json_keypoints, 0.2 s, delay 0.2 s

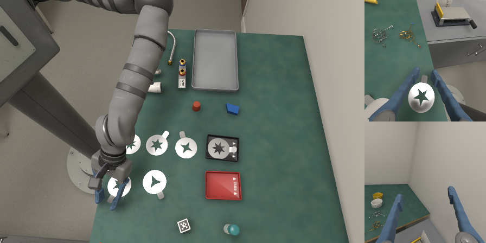R 396 -538 440, 98 -17 -7, -13 -90 41, 124. L 493 -161 36, 7 -62 -78, -99 -12 0, 33. Camera 714 -104 716, -21 37 -91, 87 49 0
{"right": {"points": [277.7, -517.3, 448.5, 405.0, -472.9, 410.8, 386.2, -603.1, 469.3]}, "left": {"points": [484.2, -85.8, 129.8, 467.0, -163.9, 36.5, 519.2, -157.7, 36.5]}}

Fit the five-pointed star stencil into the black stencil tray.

{"right": {"points": [277.6, -517.4, 448.5, 404.9, -472.9, 410.9, 386.2, -603.2, 469.4]}, "left": {"points": [484.9, -86.3, 126.4, 466.3, -164.1, 33.1, 518.7, -158.8, 33.1]}}
